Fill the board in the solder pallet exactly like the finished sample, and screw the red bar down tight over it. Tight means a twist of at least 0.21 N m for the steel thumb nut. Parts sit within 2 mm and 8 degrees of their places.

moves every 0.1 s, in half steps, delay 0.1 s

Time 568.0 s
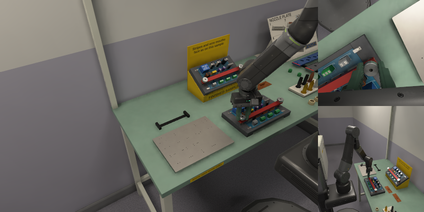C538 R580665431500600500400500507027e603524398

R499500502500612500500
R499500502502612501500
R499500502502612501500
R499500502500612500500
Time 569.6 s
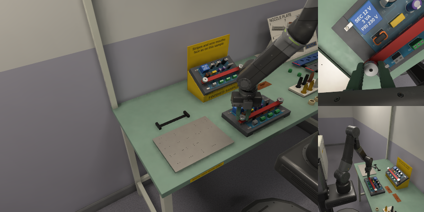C538 R580665431500600500597500477027e603524398

R499498502501612498500
R499498502500612500500
R499498502500612500500
R499498502500612500500
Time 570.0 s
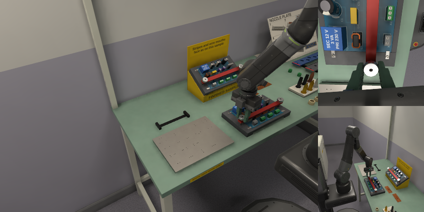C538 R580665431500600500549500413027e603524398

R499498502500612500500
R499498502500604500500
R499498502500566500500
R499498502500526500500
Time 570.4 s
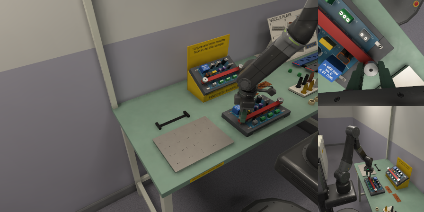C538 R580665431500600500475500403027e603524398

hold
hold
R499498502500500500510
R499498502500500500507
hold
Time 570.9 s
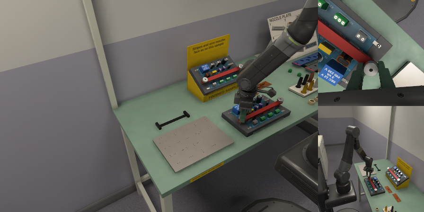C538 R580665431500600500470500405027e603524398

hold
R501500498500492500500
R501500498500454500500
R503498499500412500500
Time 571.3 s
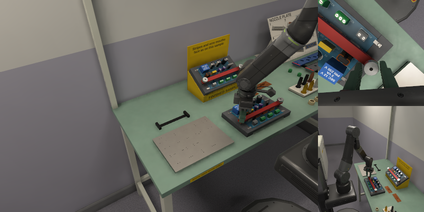C538 R579665432500600500476500403034e603524398

R502498501500394500500
R503500499500390500500
R501500498499390502500
R501498498499390502500
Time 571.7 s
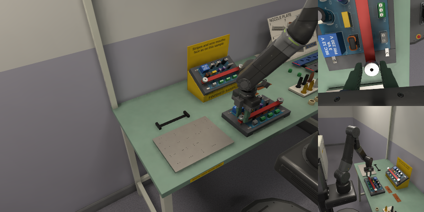C538 R579665432500600500552500414034e603524398

R502498501500388500500
R502500501500388500500
R501500498500390500500
R501500498500390500500
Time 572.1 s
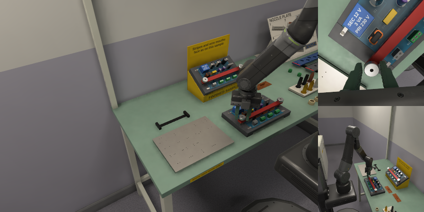C538 R579665432500600500598500480034e603524398

R501498498500390500500
R502498501500390500500
R502500501500388500500
R500500500500388500500
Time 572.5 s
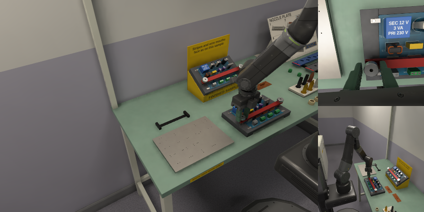C538 R579665432500600500581500558034e603524398

R501500498500390500500
R503498499500390500500
R503498499500390500500
R500500500500390500500
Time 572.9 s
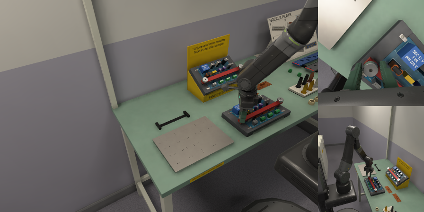C538 R579665432500600500512500599034e603524398

R500500500500388500500
R500500500500388500500
R503498499500390500500
R503498499500390500500
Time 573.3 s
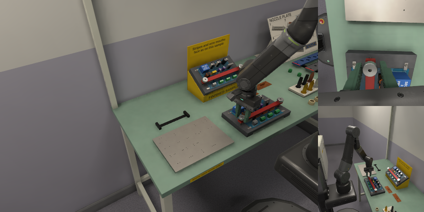C538 R579665432500600500435500576034e603524398

R503500499500390500500
R500500500500390500500
R501500498499388502500
R501498498499388502500
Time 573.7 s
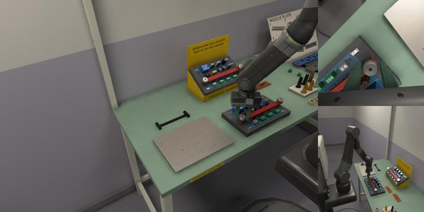C538 R579665432500600500400500504034e603524398

R503498499500390500500
R502500501502398501500
R500500500500434500500
R501500498500476500500
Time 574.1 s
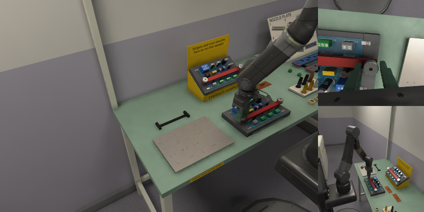C538 R579665432500600500425500434034e603524398

hold
R503498499500500500466
hold
hold
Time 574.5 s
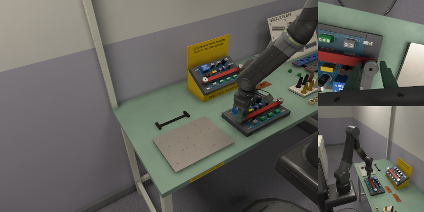C538 R579665432500600500429500430034e603524398

R500500500
hold
hold
hold
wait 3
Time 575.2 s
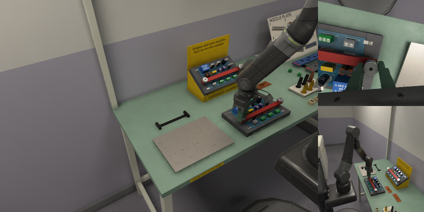C538 R579665432500600500429500430027e603524398

R501500498500508500500
R501500498500546500500
R501500498500588500500
R501500498500608500500
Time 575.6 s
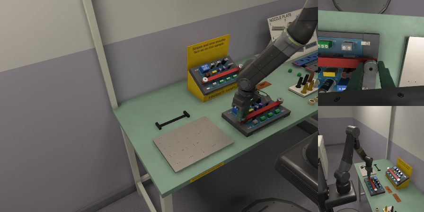C538 R579665432500600500415500448027e603524398

R501500498500612500500
R501500498502612501500
R499500497502612501500
R498498499500612500500
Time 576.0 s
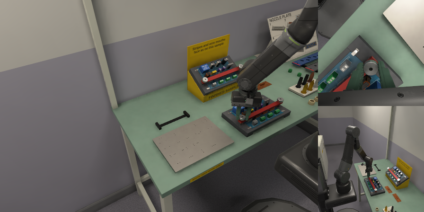C538 R580665432500600500404500527027e603524398

R498498499499612502500
R498498499500612500500
R496498499500612500500
R496498499502612501500
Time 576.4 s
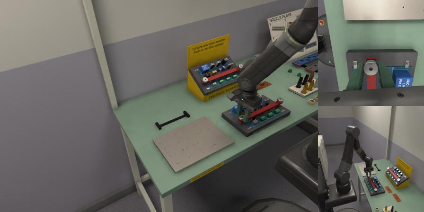C538 R580665432501600500455500589027e603524398

R496498499502614501500
R496498502501614503500
R496498502501612503500
R496498502502612501500
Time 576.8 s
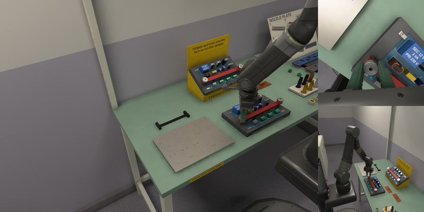C538 R580665431500600500536500593027e603524398

R496498502502612501500
R496498502502612501500
R498498503502612501500
R498498503502612501500
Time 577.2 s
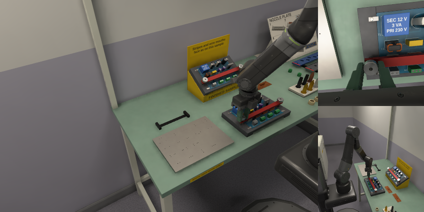C538 R580665431500600499593500537027e603524398

R498498503503612499500
R499498504501612498500
R499498504500612500500
R499498504500612500500
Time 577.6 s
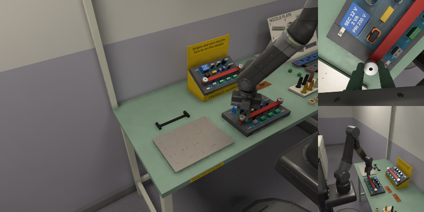C538 R579665431500600499590500456027e603524398

R501498503501612498500
R501498503501612498500
R502498504500612500500
R502498504500612500500
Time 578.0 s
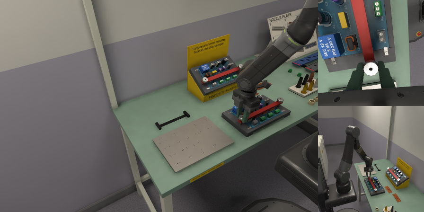C538 R579665431500600500529500404027e603524398

R502498501500604500500
R502498501500566500500
R502498501500526500500
hold
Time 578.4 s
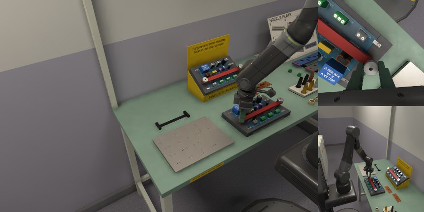C538 R579665432500600500469499405027e603524398

hold
R502498501500498500510
R502498501500498500507
hold
hold
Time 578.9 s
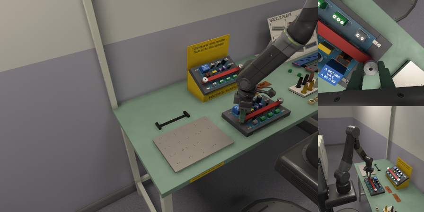C538 R579665432500600500469499405027e603524398

R503498499500492500500
R501498498500454500500
R501500498500414500500
R503500499500394500500
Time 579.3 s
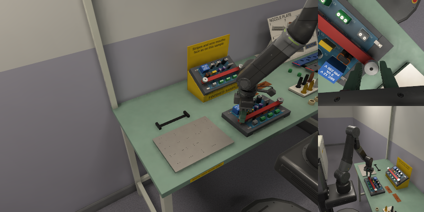C538 R579665432500600500483500402034e603524398

R503500499500390500500
R500498500500388500500
R500498500500388500500
R503500499500390500500
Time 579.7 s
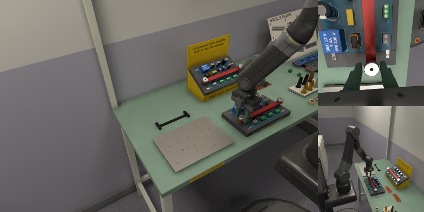C538 R579665432500600500559500420034e603524398

R503500499500390500500
R501500498500388500500
R500498500500388500500
R502498501500390500500
